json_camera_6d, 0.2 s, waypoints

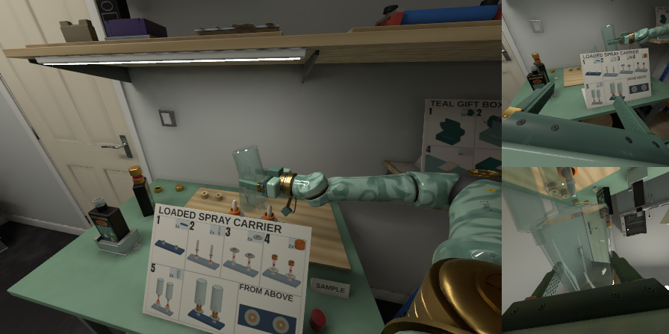R 1 33 559, -81 -12 58, -58 37 -73, 84. L -386 234 171, 40 -22 89, 86 43 -28, 110. Base. Head -36 28. Camera 574, 0 -89 -46
{"right": {"position": [0.001, 0.033, 0.559], "rotation": [0.123, 0.922, 0.368, -0.578, 0.368, -0.728], "gripper": 0.084}, "left": {"position": [-0.386, 0.234, 0.171], "rotation": [0.320, -0.878, -0.358, 0.858, 0.428, -0.283], "gripper": 0.110}, "base": [0.000, 0.000, 0.000], "head": [-0.636, 0.480]}

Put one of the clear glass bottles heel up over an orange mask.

{"right": {"position": [-0.055, 0.007, 0.588], "rotation": [-0.109, 0.852, 0.513, -0.574, 0.367, -0.732], "gripper": 0.074}, "left": {"position": [-0.386, 0.235, 0.171], "rotation": [0.319, -0.877, -0.358, 0.858, 0.428, -0.283], "gripper": 0.110}, "base": [0.000, 0.000, 0.000], "head": [-0.636, 0.480]}
